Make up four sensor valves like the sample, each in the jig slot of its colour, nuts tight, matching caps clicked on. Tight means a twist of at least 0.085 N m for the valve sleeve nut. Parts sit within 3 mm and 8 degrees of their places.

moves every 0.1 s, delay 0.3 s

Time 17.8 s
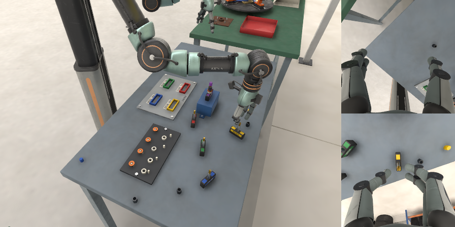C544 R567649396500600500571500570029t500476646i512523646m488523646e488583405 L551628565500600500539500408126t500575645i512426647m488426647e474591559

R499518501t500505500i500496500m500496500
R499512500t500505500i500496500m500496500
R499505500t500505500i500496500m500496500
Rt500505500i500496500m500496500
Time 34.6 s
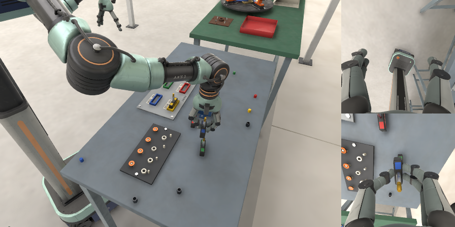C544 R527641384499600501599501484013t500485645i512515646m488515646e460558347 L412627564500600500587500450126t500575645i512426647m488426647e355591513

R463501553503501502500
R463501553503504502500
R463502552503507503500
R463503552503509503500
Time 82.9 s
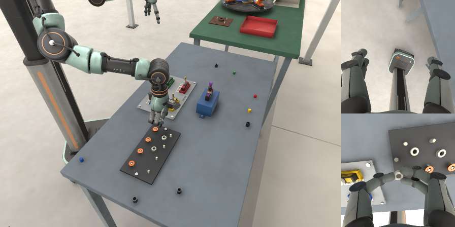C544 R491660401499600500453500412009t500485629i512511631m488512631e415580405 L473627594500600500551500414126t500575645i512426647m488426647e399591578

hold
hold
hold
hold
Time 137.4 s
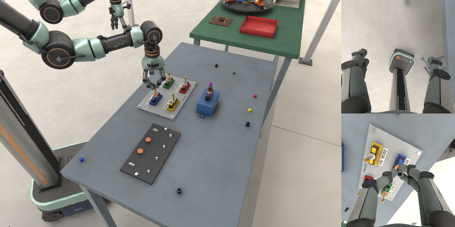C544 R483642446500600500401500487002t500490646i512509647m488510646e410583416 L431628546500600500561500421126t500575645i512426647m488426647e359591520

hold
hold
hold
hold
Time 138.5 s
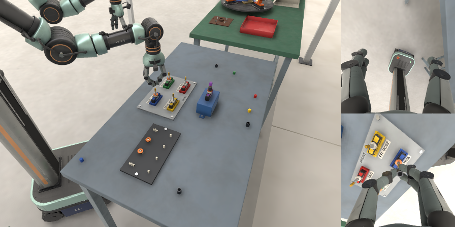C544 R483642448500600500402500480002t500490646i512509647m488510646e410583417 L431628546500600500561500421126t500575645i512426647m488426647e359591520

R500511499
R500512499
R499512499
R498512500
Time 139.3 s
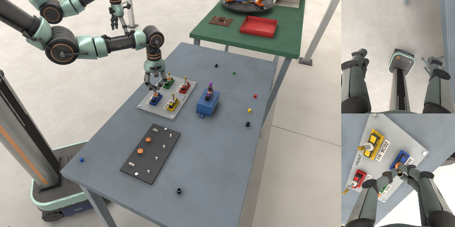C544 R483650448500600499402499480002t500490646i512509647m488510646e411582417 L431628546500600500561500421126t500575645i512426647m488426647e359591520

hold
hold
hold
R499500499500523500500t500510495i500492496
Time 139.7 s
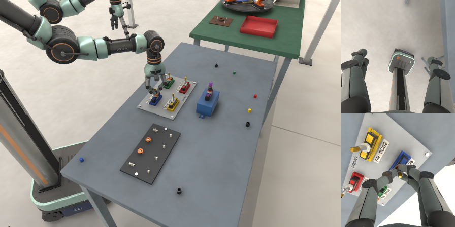C544 R484654448500600499402500480002t500490646i512509647m488510646e412582416 L431628546500600500561500421126t500575645i512426647m488426647e359591520

R499500498500547500500t500511495m500492497
R498499498500554500500
R498499498500556500500m500491497
R498499498500556500500
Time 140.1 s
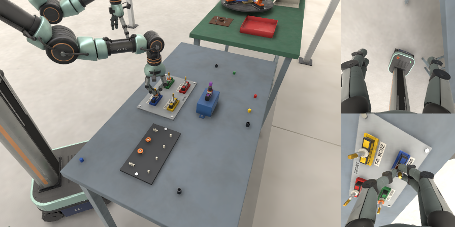C544 R484654447499600500401500513002t500491646i512509646m488510646e412582416 L431628546500600500561500421126t500575645i512426647m488426647e359591520

R497499499500556500500
R497500499500557500500
R497500499500557500500
R497499500500557500500
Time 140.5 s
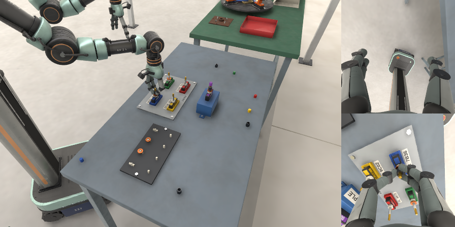C544 R483654447499600500436500577002t500491646i512509646m488510647e411582416 L431628546500600500561500421126t500575645i512426647m488426647e359591520

R497499500500557500500
R498499500500556500500
R498499501500556500500
R498499501500556500500
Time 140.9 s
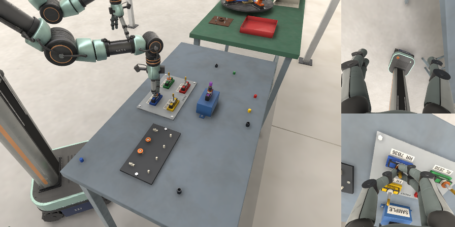C544 R482654447499600500525500597001t500491646i512509646m488510647e410583415 L431628546500600500561500421126t500575645i512426647m488426647e359591520

R498499501500556500500
R499499501500557500500
R499499501500555500500
R499499501500555500500
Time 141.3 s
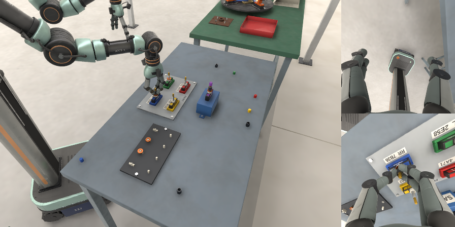C544 R482654447500600501589500545002t500491646i512509646m488510647e410583416 L431628546500600500561500421126t500575645i512426647m488426647e359591520

R500500501500556500500
R500499500500557500500
R500499500500557500500
R500500500500557500500
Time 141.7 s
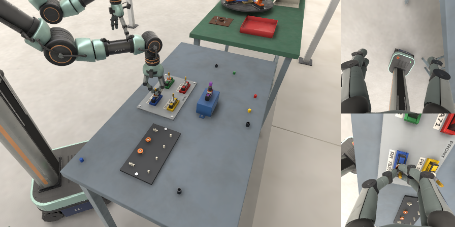C544 R482654448500600500593500464001t500491646i512509646m488510647e410583416 L431628546500600500561500421126t500575645i512426647m488426647e359591520

R501499500500556499500
R501499499500556500500
R501500499500557500500
R500500499500555500500
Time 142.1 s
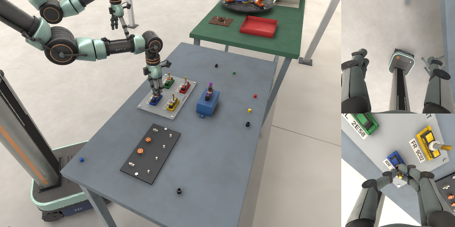C544 R482654448500600500545500411001t500491646i512509646m488510647e410583417 L431628546500600500561500421126t500575645i512426647m488426647e359591520

R500499498500556500500
R500499498500556500500
R500499498500552500500t500508496i500494498m500493497
R499499498500532500500t500503499i500498499m500498499
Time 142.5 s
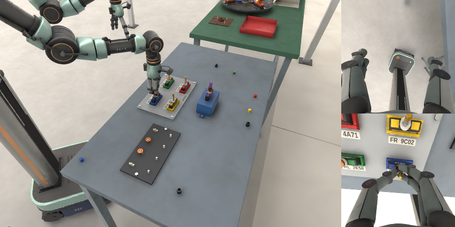C544 R483654448500600500453500412001t500491646i512509646m488510647e411582417 L431628546500600500561500421126t500575645i512426647m488426647e359591520

R498499499500507500500t500499500i500501500m500501500
R498499500500477500500t500498500i500502500m500502500
R497499500500455500500t500497500i500503500m500503500
R498499500500447500500t500496500i500504500m500505500
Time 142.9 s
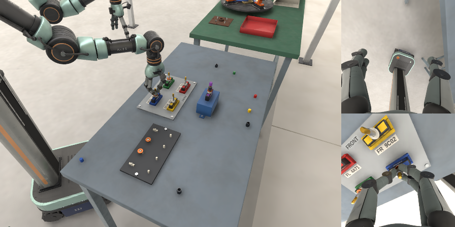C544 R484654448500600500417500444003t500490646i512509646m488510647e411582417 L431628546500600500561500421126t500575645i512426647m488426647e359591520

R498499500500444500500t500495499i500506500m500506500
R498499500500444500500t500496499
R498499499500444500500t500498500i500502500m500501500
R498499499500444500500
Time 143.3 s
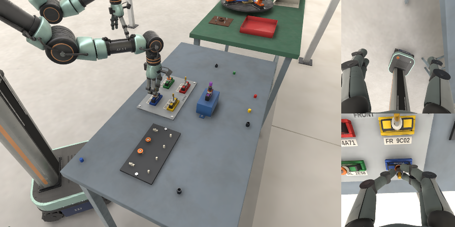C544 R483654448500600499468499405011t500485646i512513647m488514647e411582417 L431628546500600500561500421126t500575645i512426647m488426647e359591520

R498499499500445500500
R498499498500443500500
R498499498501444500500
R498499498501445500500
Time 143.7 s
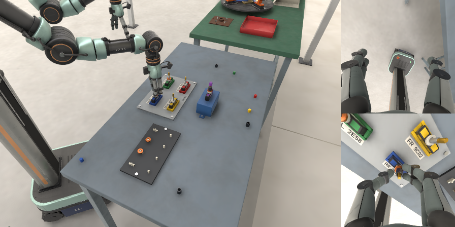C544 R483654448500600499550499414017t500483646i512516647m488516647e410582417 L431628546500600500561500421126t500575645i512426647m488426647e359591520

R499498498500443500500
R499499498500443500500
R499499499500445500500
R499499499500445500500
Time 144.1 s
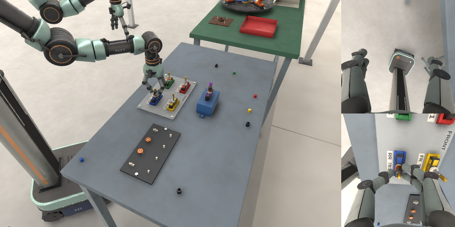C544 R482654448500600500598500481016t500483646i512516647m488516647e410583416 L431628546500600500561500421126t500575645i512426647m488426647e359591520

R500499499500444500500
R500499498500443500500
R500499499500444500500
R500498499500444500500
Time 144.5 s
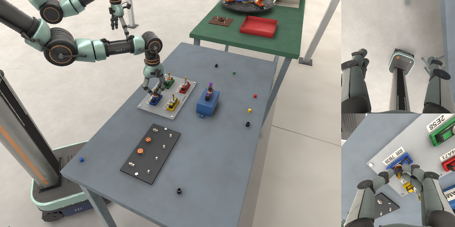C544 R482654447500600500573500569016t500483646i512516647m488516647e410583416 L431628546500600500561500421126t500575645i512426647m488426647e359591520

R501498499500443500500
R501499499500445500500
R500499500500445500500
R499499500500444500500
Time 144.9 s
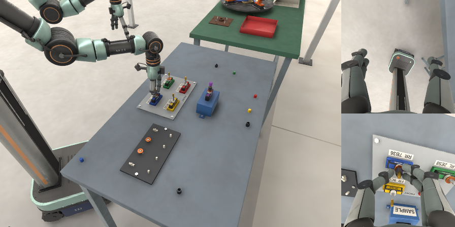C544 R483654447499600500497500600016t500483646i512516647m488516647e411583416 L431628546500600500561500421126t500575645i512426647m488426647e359591520

R499499501500444500500
R499499501500444500500
R499499500500443500500t500505500i500496500m500496500
R500499500500445500500t500506500i500495500m500495500
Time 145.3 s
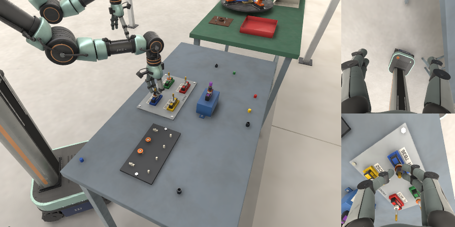C544 R483654447499600500431500572016t500483646i512516647m488516647e411582416 L431628546500600500561500421126t500575645i512426647m488426647e359591520

R499499500500448500500t500506500i500495500m500495500
R499498500500467500500t500506500i500495500m500495500
R499499500500488500500t500502499i500499499m500499499
Rt500506497i500496498m500496498
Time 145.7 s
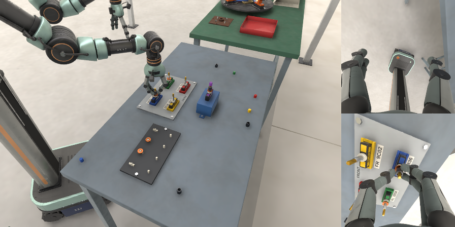C544 R483654448500600499400500496009t500487646i512513647m488513647e411582416 L431628546500600500561500421126t500575645i512426647m488426647e359591520

Rt500510495i500493497m500493497
Rt500511495i500491497m500491497
R499498499500504500500
R499498499500524500500t500511495
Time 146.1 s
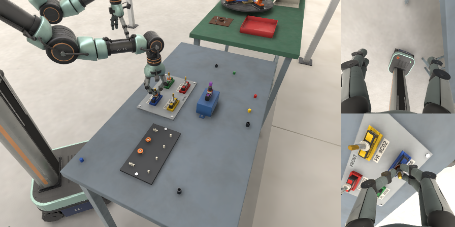C544 R483654448500600499403499477006t500488646i512512647m488512647e412582417 L431628546500600500561500421126t500575645i512426647m488426647e359591520

R499499498500545499500
R499499498500554499500
R498499498500556500500
R498499498500557500500
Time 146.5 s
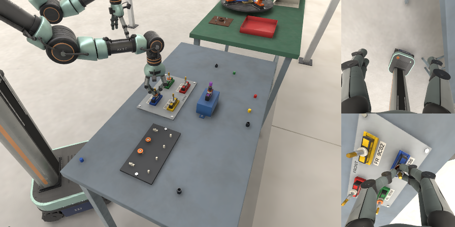C544 R483654448499600499400499502005t500489645i512511646m488511647e412582417 L431628546500600500561500421126t500575645i512426647m488426647e359591520

R498499498500556500500
R498499499501557500500i500493497m500491496
R498499499500557500500
R498499499500555500500
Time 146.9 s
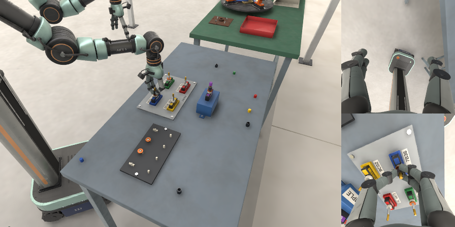C544 R483654447499600500442500582002t500491645i512510646m488511647e411582416 L431628546500600500561500421126t500575645i512426647m488426647e359591520

R498499500500557500500
R497499500500557500500
R498499500500556499500
R498499500500557499500
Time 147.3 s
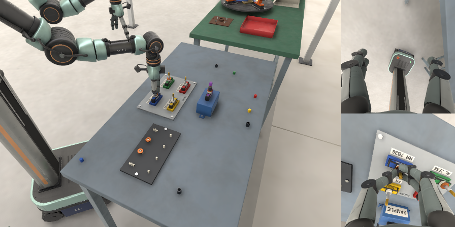C544 R483654447499600500513500599002t500491645i512509646m488510646e411583416 L431628546500600500561500421126t500575645i512426647m488426647e359591520

R498499500500556500500
R499499500500556500500
R499499501500557500500
R499499501500557500500
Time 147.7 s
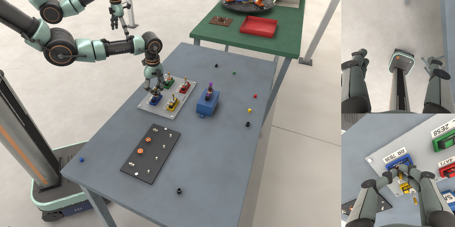C544 R482655447500600500588500547002t500491645i512509646m488510646e410583416 L431628546500600500561500421126t500575645i512426647m488426647e359591520

R499499501500557500500
R500498500500556499500
R500498500500556499500
R499499500501555500500
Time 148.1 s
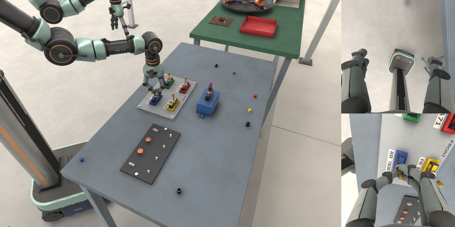C544 R482655448500600500597500474002t500491645i512509646m488510646e410583416 L431628546500600500561500421126t500575645i512426647m488426647e359591520

R500499500501556500500
R500499499500556500500
R500499499500557500500
R500499499500557500500
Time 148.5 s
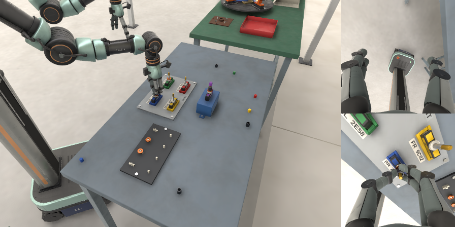C544 R483655448500600500535500406002t500491645i512509646m488510646e410583416 L431628546500600500561500421126t500575645i512426647m488426647e359591520

R500499499500557500500
R500499499500556500500
R500499499500553500500t500506498i500495498m500494498
R499499499500532500500t500502499i500498499m500498499
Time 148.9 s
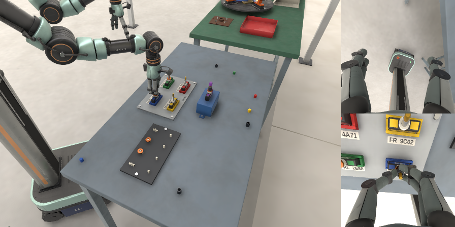C544 R483655448500600500453500412002t500491645i512509646m488510646e411582417 L431628546500600500561500421126t500575645i512426647m488426647e359591520

R499498499500506500500t500499500i500501500m500501500
R498498499500478500500t500498500i500502500m500502500
R498499500500455500500t500497500i500504500m500503500
R498499500500446500500t500497500i500504500m500504500
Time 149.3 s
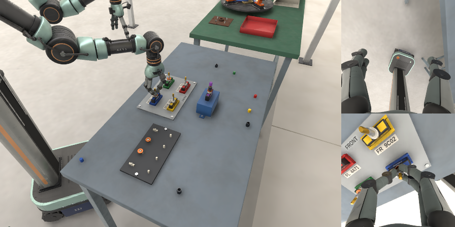C544 R483655448500600500417500444003t500490645i512509646m488511646e411582417 L431628546500600500561500421126t500575645i512426647m488426647e359591520

R498499500500445500500
R497499500500443500500t500499499
R497499499500443500500
R498499499500444500500t500498500
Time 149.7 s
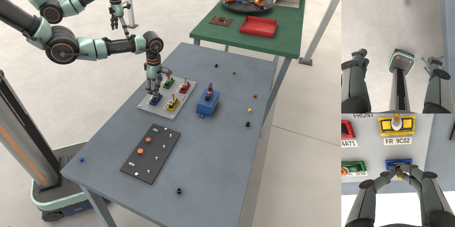C544 R483654448500600500467500405011t500486645i512514646m488514646e411582417 L431628546500600500561500421126t500575645i512426647m488426647e359591520

R498499499500445500500i500501500
R498499499500444500500t500498501
R498499498500443500500
R499498498500444500500
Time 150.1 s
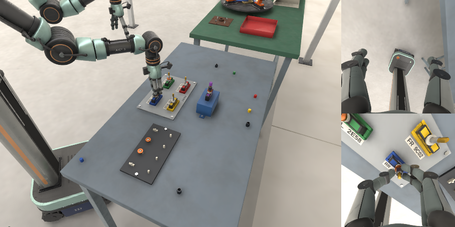C544 R482655448500600500550500413013t500485645i512515646m488515646e410583417 L431628546500600500561500421126t500575645i512426647m488426647e359591520

R499498498500444500500
R499499498500443500500
R499500498500444500500
R500499498500444500500
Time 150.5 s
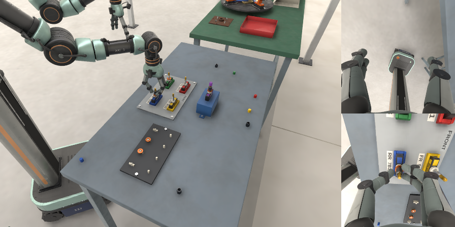C544 R482654448500600500600500490015t500483646i512515646m488515646e409583416 L431628546500600500561500421126t500575645i512426647m488426647e359591520

R500499499500445500500
R500499499500443500500
R500499499500443500500
R500498499500443500500
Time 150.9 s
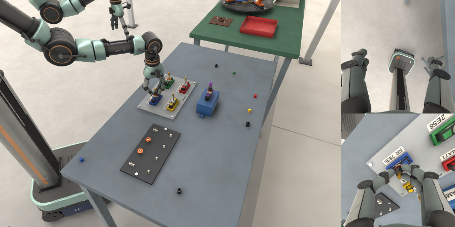C544 R482655447500600500580500560015t500483646i512515646m488515646e410583416 L431628546500600500561500421126t500575645i512426647m488426647e359591520

R500498499500444500500
R500499499500444500500
R500499500500444500500
R500499500500444500500
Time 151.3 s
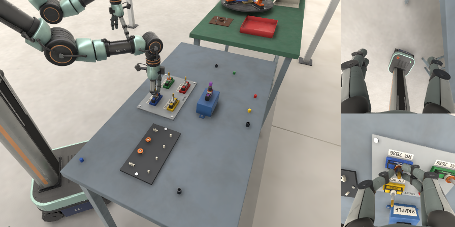C544 R483654447500600500498500600015t500483646i512515646m488515646e410583416 L431628546500600500561500421126t500575645i512426647m488426647e359591520

R500499501499443500500
R499499501499443500500
R499499501500443500500t500504500i500497500m500496500
R499499500500443500500t500505500i500496500m500495500
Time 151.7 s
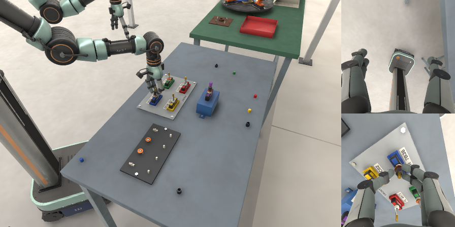C544 R483655447499600500431500573015t500483646i512515646m488515646e411582416 L431628546500600500561500421126t500575645i512426647m488426647e359591520

R499498500500448500500t500505500
R499498500500467500500t500505500i500496500m500495500
R499499500500488500500t500501500i500501500m500499500
Rt500505498i500497499m500497499
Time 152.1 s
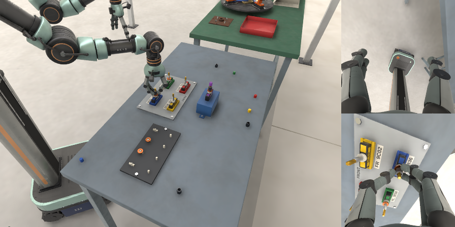C544 R483655448500600499401500488008t500487646i512513646m488512647e411582417 L431628546500600500561500421126t500575645i512426647m488426647e359591520

R499499499t500509495i500494497m500494497
R499499499500504500500t500511494i500491496m500492496
R499499498500523500500
R499499498500544500500t500510496
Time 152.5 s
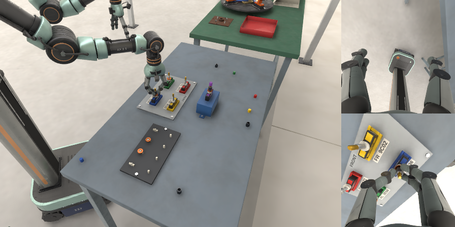C544 R483655448500600499403500477006t500488646i512513646m488511647e411582417 L431628546500600500561500421126t500575645i512426647m488426647e359591520

R499499498500554500500
R499499498500557499500
R498499498500557499500
R498499499501557500500
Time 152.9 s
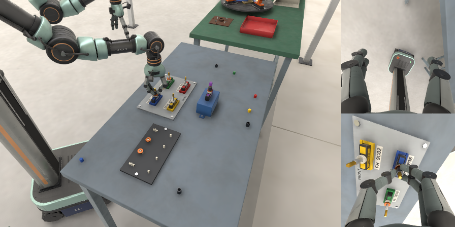C544 R483655447499600499402499521005t500489645i512512646m488510646e412582416 L431628546500600500561500421126t500575645i512426647m488426647e359591520

R498499499501556500500
R498499499500557500500
R497499499500556500500
R497499499500556500500
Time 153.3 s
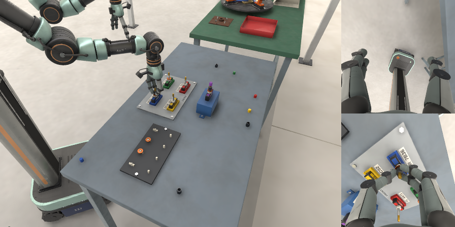C544 R483655447500600500462499592005t500489645i512512646m488510646e411582416 L431628546500600500561500421126t500575645i512426647m488426647e359591520

R498499500500555500500
R498498500500556500500
R498498500500556500500
R498499500500556500500
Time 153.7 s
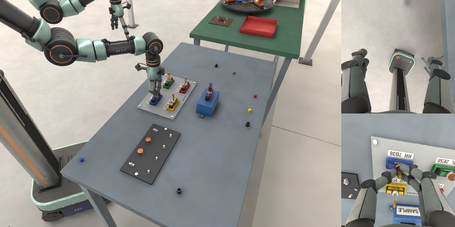C544 R483655447500600500544500590005t500489645i512512646m488510646e410583416 L431628546500600500561500421126t500575645i512426647m488426647e359591520

R498499501500557500500
R499499501500557499500
R499499501500556499500
R499499501501557500500
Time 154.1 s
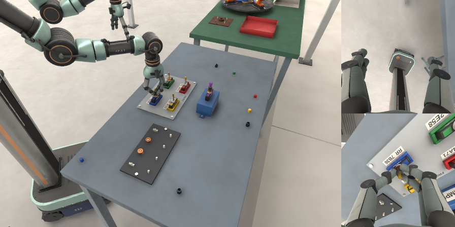C544 R482655447500600500593500537005t500489645i512512646m488510646e410583416 L431628546500600500561500421126t500575645i512426647m488426647e359591520

R499499500501556500500
R500499500500557500500
R500499500500555500500
R500498500500556500500
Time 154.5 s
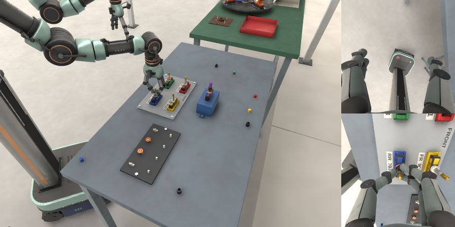C544 R482655448500600501589500454005t500489645i512512646m488510646e409583416 L431628546500600500561500421126t500575645i512426647m488426647e359591520

R500498500500557500500
R500499500500557500500
R500499499500556500500
R500499499500555500500
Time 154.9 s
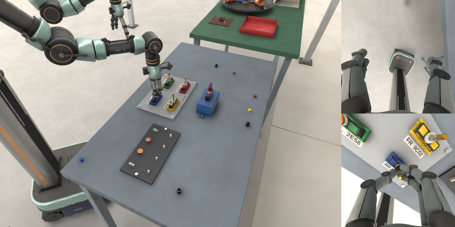C544 R483655448500600500525500403005t500489645i512512646m488510646e410583416 L431628546500600500561500421126t500575645i512426647m488426647e359591520

R500499499500556500500
R500499498500552500500t500508497i500493498m500496499
R500498498500531500500t500503499i500498499m500498499
R499498499500506500500t500499500i500501500m500501500
